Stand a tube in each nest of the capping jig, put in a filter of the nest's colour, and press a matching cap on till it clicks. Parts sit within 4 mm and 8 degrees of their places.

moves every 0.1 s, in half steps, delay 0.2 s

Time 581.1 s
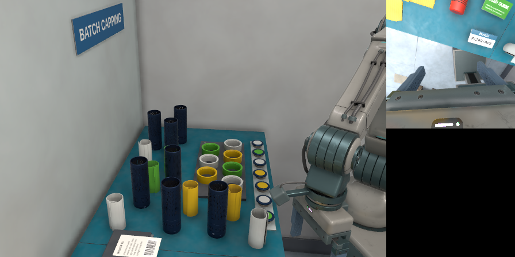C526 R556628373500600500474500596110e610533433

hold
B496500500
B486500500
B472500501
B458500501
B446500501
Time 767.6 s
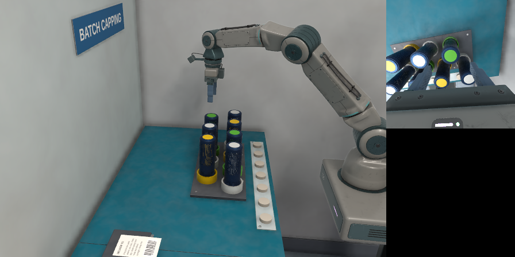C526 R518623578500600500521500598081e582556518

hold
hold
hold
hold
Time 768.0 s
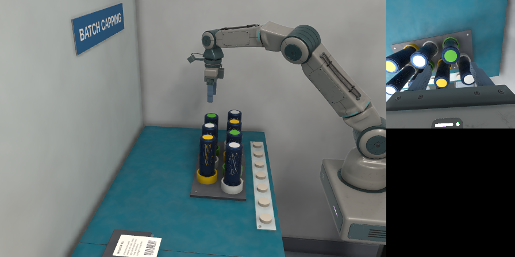C526 R518623578500600500521500598081e582556518

hold
hold
hold
hold
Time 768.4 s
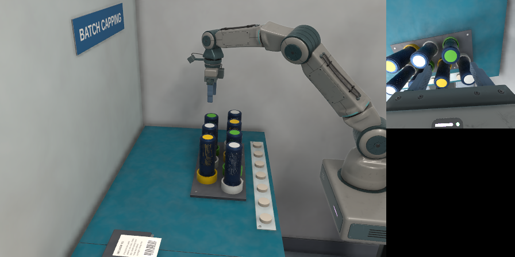C526 R518623578500600500521500598081e582556518

done
